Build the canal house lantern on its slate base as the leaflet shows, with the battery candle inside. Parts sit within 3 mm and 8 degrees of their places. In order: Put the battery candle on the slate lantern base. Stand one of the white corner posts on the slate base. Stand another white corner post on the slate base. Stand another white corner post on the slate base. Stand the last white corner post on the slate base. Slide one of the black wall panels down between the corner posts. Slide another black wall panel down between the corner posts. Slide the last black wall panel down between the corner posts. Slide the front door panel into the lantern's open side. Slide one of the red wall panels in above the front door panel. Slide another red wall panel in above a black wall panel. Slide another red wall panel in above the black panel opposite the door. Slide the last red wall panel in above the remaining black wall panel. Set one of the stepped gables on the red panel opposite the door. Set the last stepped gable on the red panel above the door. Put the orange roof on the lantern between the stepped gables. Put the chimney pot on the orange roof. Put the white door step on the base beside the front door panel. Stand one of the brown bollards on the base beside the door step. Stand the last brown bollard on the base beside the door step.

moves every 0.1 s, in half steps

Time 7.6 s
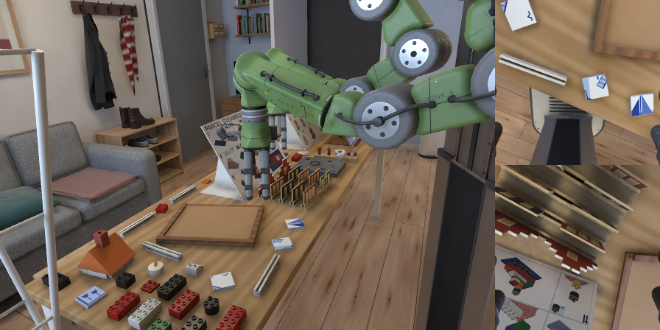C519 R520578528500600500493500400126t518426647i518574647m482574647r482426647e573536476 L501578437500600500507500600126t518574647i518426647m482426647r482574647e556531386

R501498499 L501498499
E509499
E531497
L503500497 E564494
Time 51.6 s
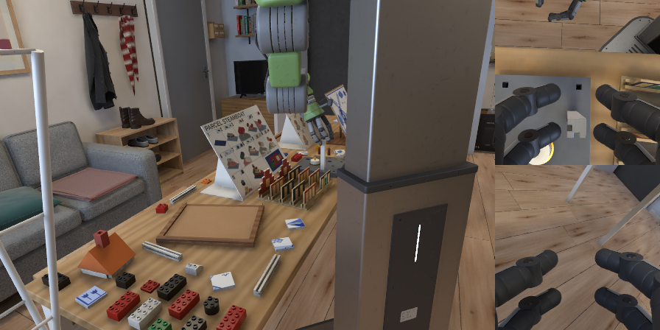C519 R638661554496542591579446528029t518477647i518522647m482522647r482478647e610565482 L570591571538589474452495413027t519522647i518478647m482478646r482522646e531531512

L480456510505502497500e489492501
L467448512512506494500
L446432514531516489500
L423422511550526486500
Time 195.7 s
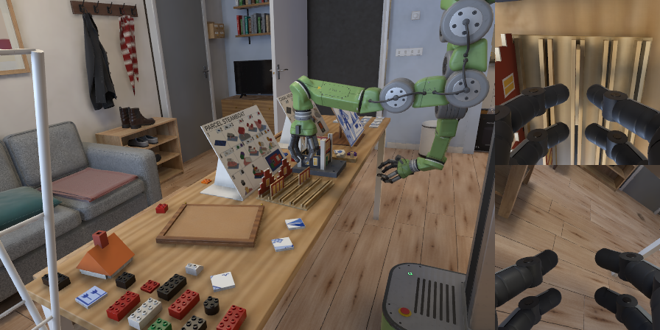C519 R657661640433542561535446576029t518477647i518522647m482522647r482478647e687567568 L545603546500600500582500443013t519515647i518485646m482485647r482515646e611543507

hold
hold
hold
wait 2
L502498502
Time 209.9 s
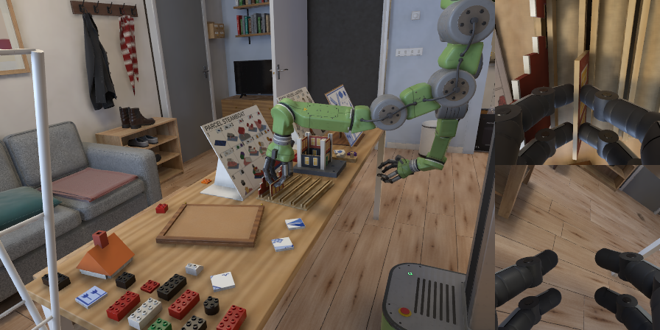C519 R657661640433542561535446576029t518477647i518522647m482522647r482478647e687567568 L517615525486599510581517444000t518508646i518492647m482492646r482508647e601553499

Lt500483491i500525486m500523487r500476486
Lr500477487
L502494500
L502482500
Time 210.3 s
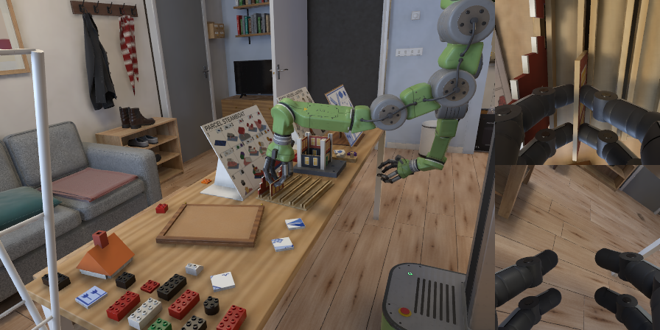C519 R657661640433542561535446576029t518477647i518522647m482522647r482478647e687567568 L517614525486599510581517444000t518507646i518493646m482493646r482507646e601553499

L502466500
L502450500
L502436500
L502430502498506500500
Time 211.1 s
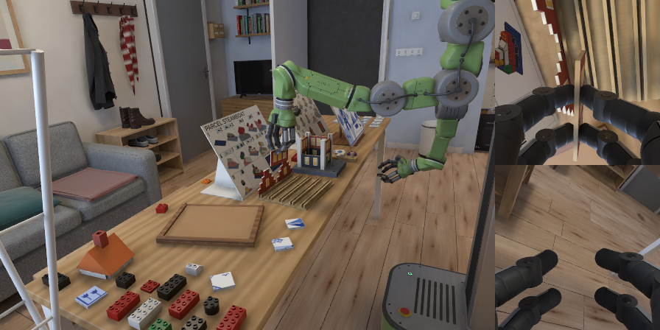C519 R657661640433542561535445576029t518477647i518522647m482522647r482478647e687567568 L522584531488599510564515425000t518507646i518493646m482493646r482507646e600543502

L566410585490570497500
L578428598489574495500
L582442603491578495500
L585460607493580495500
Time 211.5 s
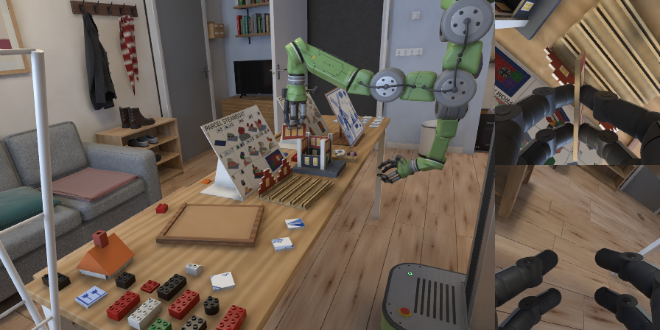C519 R657661640433542561536446576029t518477647i518522647m482522647r482478647e687567568 L538569552494600507515508401000t518507646i518493646m482493646r482507646e604535510

L587474609495578495500
L585492607497572494500e521476544
L578510598500566496500
L559528572500552496500
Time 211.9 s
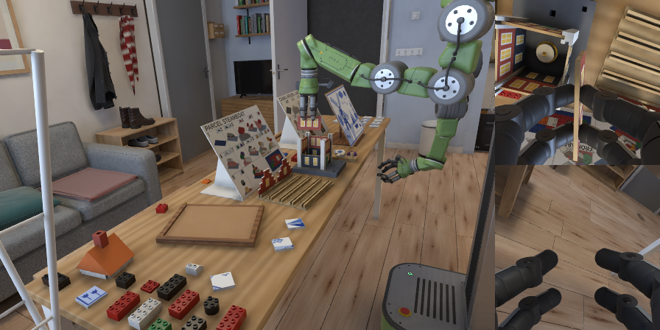C519 R657661640433542561535445576029t518477647i518522647m482522647r482478647e688566568 L555570574501600506464506407000t518507646i518493646m482493646r482507646e608531519

L537540542502538496500
L516540518502522498500
L506534503
L502518498502502500500
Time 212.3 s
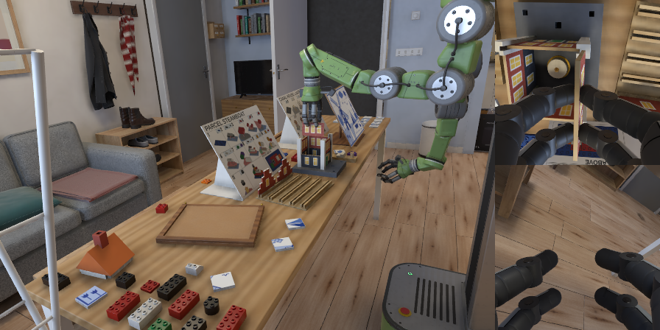C519 R657661640433542561535446576029t518477647i518522647m482522647r482478647e688566568 L559577578503600506452506413000t518507646i518493646m482493646r482507646e609535522

hold
hold
hold
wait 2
L500498496
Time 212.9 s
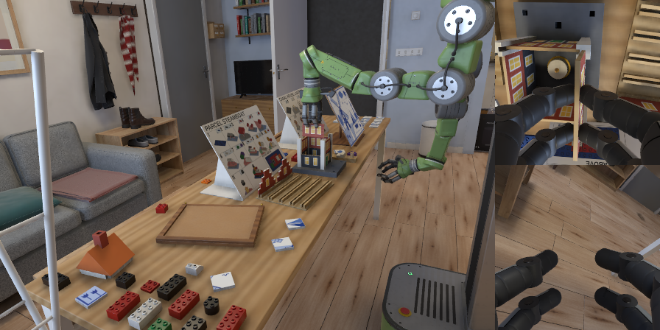C519 R657661640433542561535446576029t518477647i518522647m482522647r482478647e688566568 L559578578503600506451507413000t518507646i518493646m482493646r482507646e609536521

hold
hold
hold
L500500500
L496502502502500500500
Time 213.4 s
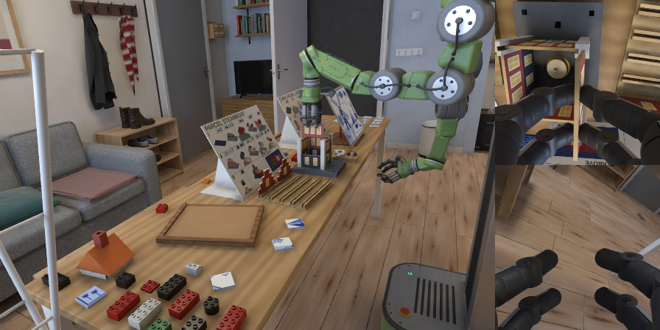C519 R657661640433542561535446576029t518477647i518522647m482522647r482478647e688566568 L558578578503600507451507413000t518507646i518493646m482493646r482507646e609536521

L494504503
L492506503504500498500
L494506503
L498504500
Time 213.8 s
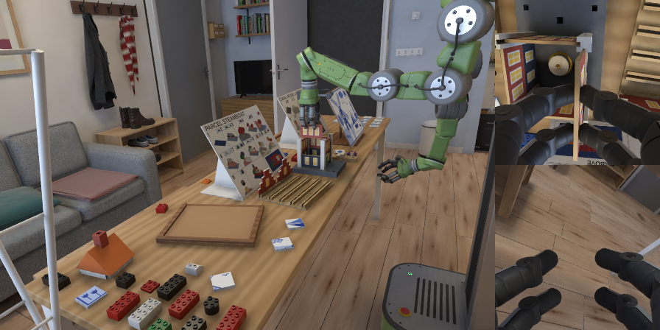C519 R657661640433542561535446576029t518477647i518522647m482522647r482478647e688566568 L557579579504600508452509413000t518507646i518493646m482493646r482507646e608536522

L502504498
L502508498
L502510498
L502510498
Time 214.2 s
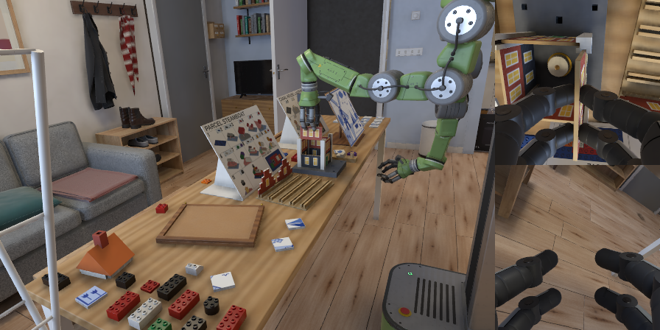C519 R657661640433542561535446576029t518477647i518522647m482522647r482478647e688566568 L557581578504600508452509413000t518507646i518493646m482493646r482507646e608538522

L502508498
hold
hold
hold
L500514498
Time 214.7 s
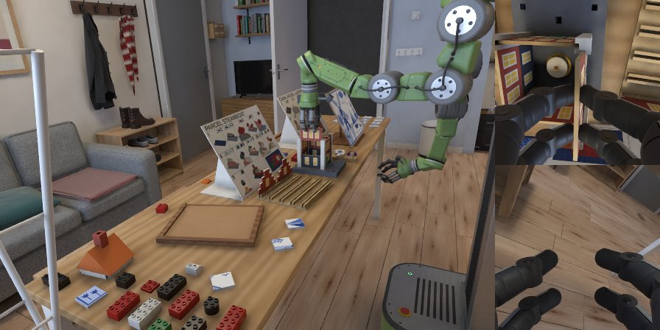C519 R657661640433542561535446576029t518477647i518522647m482522647r482478647e688566568 L557582578504600508452509413000t518507646i518493646m482493646r482507646e608538521

L500534498
L502552498
L502560498502502500500
L500548498
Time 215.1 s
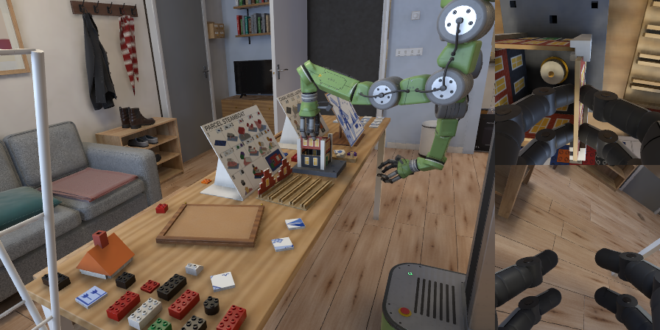C519 R657661640433542561535446576029t518477647i518522647m482522647r482478647e688566568 L557592578505600509451510413000t518507646i518493646m482493646r482507646e609544521

L500530498
L502514500
L502508498
L502502498
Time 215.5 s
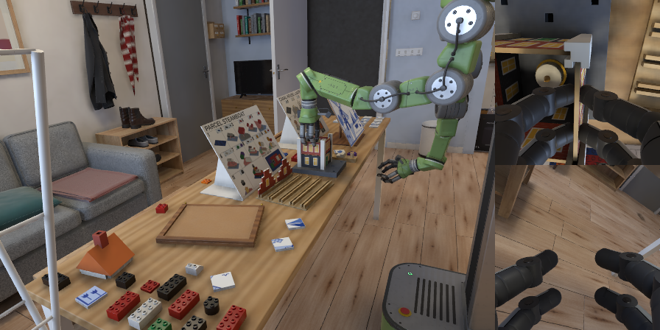C519 R657661640433542561535446576029t518477647i518522647m482522647r482478647e688566568 L556597578505599509451510414000t518507646i518493646m482493646r482507646e609546520

hold
hold
Lt500488494i500518491m500517491r500482491
Lt500496498i500506497m500506497r500494497
Lt500501500i500499500m500499500r500501500
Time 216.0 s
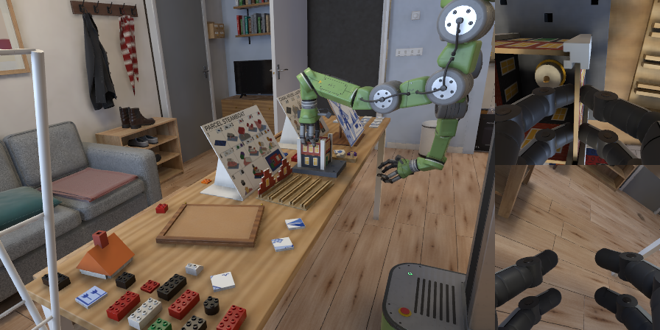C519 R657661640433542561535446576029t518477647i518522647m482522647r482478647e688566568 L556597578504599509451510414000t518507646i518493646m482492646r482507646e609546520

Lt500501500i500499500m500499500r500501500
Lt500502500i500498500m500498500r500501500
Lt500502500i500498500m500498500r500502500
Lt500504500i500495500m500496500r500505500
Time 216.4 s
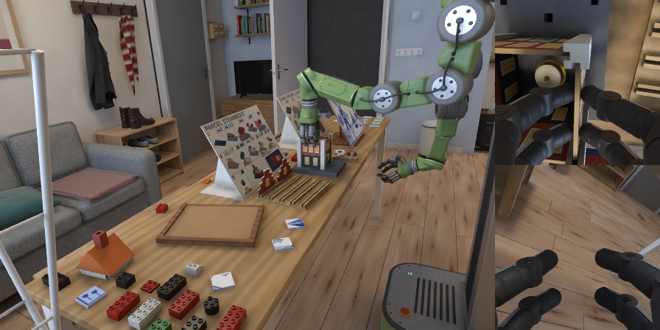C519 R657661640433542561535446576029t518477647i518522647m482522647r482478647e688566568 L556597578504599509451510414004t518510646i518490647m482490646r482510647e609546520

Lt500504500m500496500
hold
hold
Lt500501500
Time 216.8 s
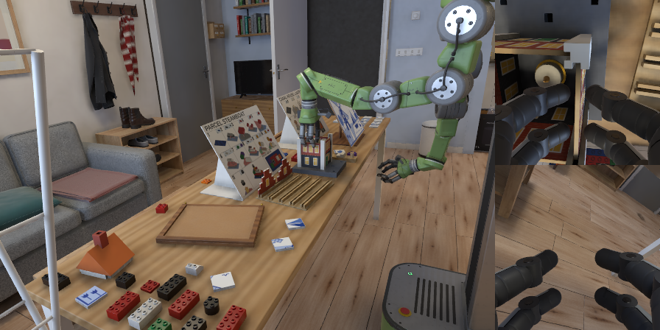C519 R657661640433542561535446576029t518477647i518522647m482522647r482478647e688566568 L556597578504599509451510414012t518514646i518486647m482486646r482514647e609546520

L502486498
L502470498
L502454498
L500444498500498498500
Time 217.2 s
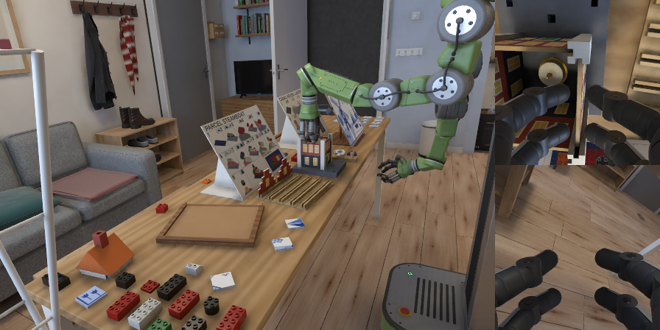C519 R657661640433542561535446576029t518477647i518522647m482522647r482478647e688566568 L557592578504599509451510414013t518514646i518486647m482486646r482514647e609543520

L495438495498492498500
L490440487498484498500
L472446469498470498500
L450456449496456498500
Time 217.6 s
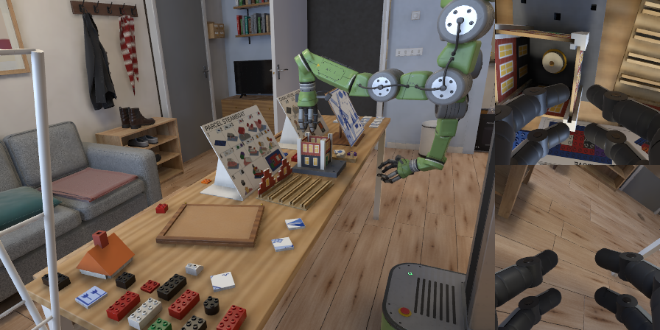C519 R657661640433542561535446576029t518477647i518522647m482522647r482478647e688566568 L553579575504600509462510408013t518514646i518486647m482486646r482514647e607536520

L427470428494442499500
L415484413494432497500e457482479
L409498408494428497500
L407512408492426499500
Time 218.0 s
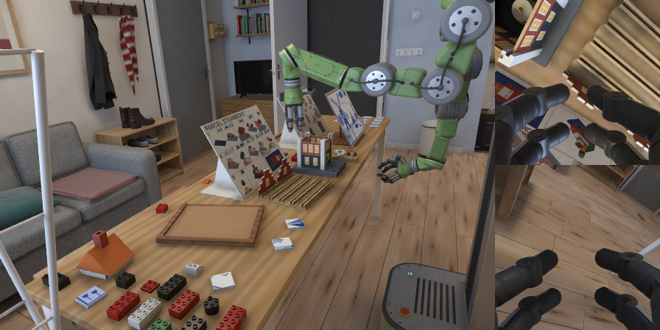C519 R657661640433542561536446576029t518477647i518522647m482522647r482478647e687567568 L536575558504600506510506401013t518514646i518486647m482486646r482514647e598531516

L411524408492424501500
L413536411494426503500
L420550419494430503500
L429562428494436503500
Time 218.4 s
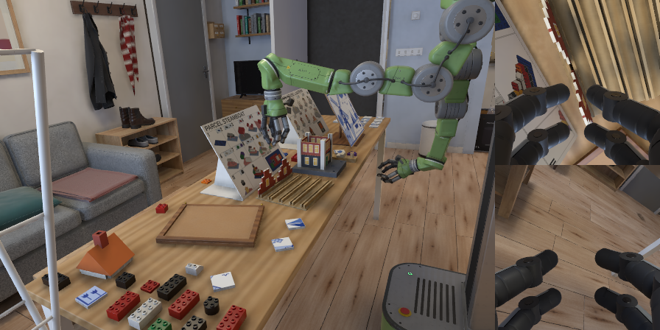C519 R657661640433542561535446576029t518477647i518522647m482522647r482478647e687566568 L517583539502600502560500420013t518514646i518486647m482486646r482514647e587529510

L450572447495448505500
L468572467496460504500
L486558485498478504500
L498538498500492504500
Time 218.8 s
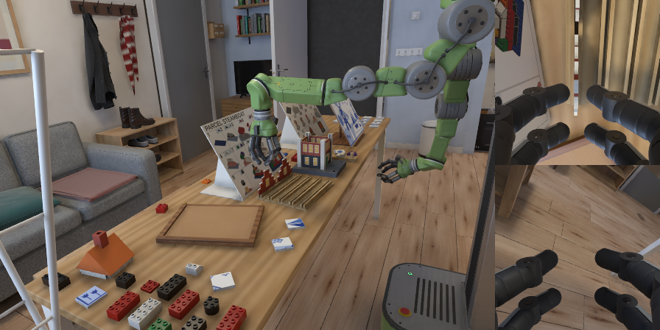C519 R656661640433542561535445576029t518477647i518522647m482522647r482478647e687566568 L508596531501600500581499442013t518514646i518486647m482486646r482514647e581532508

L504520502500498502500
L504506502
hold
hold
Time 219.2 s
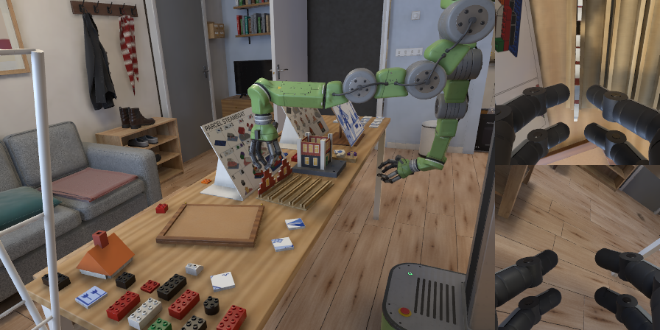C519 R657661640433542561535446576029t518477647i518522647m482522647r482478647e687566568 L508600531500600500582500443013t518514646i518486647m482486646r482514647e582533508

hold
hold
hold
L504498502
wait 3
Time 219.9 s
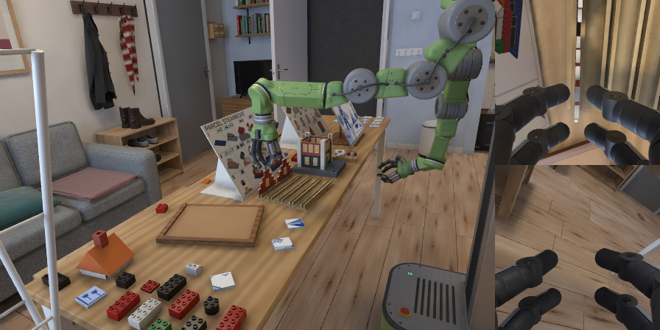C519 R657661640433542561535446576029t518477647i518522647m482522647r482478647e687566568 L509600531500600500582500443013t518514646i518486647m482486646r482514647e582534508

L500508500
L500520500
L500528498
L502532498
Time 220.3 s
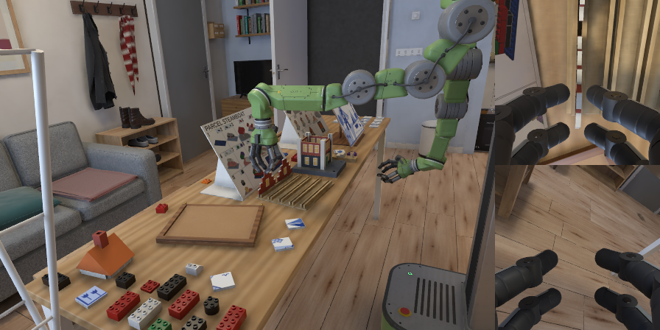C519 R657661640433542561535446576029t518477647i518522647m482522647r482478647e687566568 L508605531500600500582500443013t518514646i518486647m482486646r482514647e581535508

L502532500
L502526500t500498500i500503500m500502500r500497500
L502520500t500496500i500505500m500504500r500495500
L502514500t500496500i500505500r500495500e500512500
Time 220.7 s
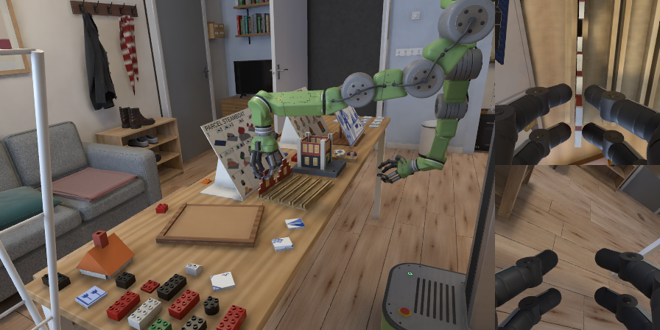C519 R657661640433542561535446576029t518477647i518522647m482522647r482478647e687566568 L508611531500600500582500443007t518512646i518488647m482488646r482511647e581537508

L502508500t500496500i500506500m500504500r500495500
L502502500t500496500i500506500m500504500r500495500
Lt500496500i500506500m500504500r500495500
Lt500501500i500501499m500502500r500500499
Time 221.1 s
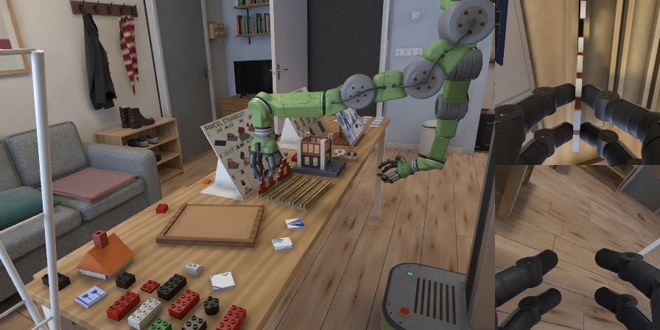C519 R657661640433542561535446576029t518477647i518522647m482522647r482478647e687567567 L508611531500600500582500443001t518509647i518492648m482491647r482508648e581538508

Lt500494497i500511495m500509496r500490495
Lt500488494i500520489m500517491r500481490
Lt500483491i500525486m500523487r500474486
hold
